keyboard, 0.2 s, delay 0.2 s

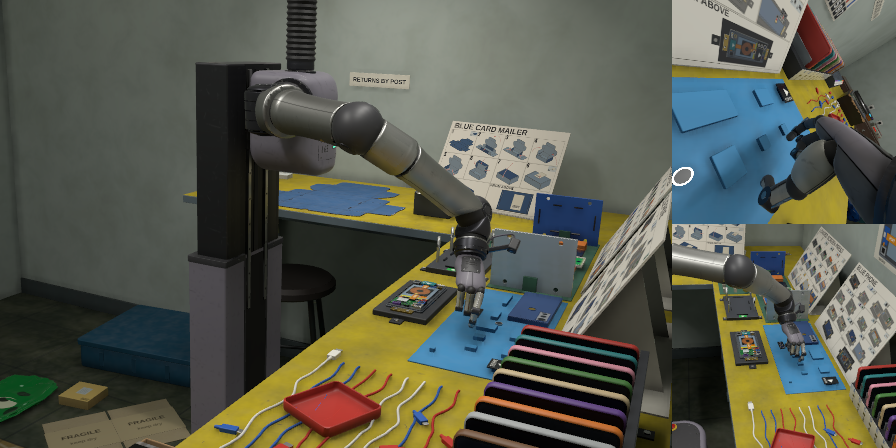R 264 481 1247, -4 100 1, -14 1 -99, 37, tips 13 5 95, 12 74 95, 5 37 62, -9 34 55. Base. Camera 515, 1 24 97, 100 -4 0

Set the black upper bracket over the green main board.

> d8 f1 s39 i1 q19
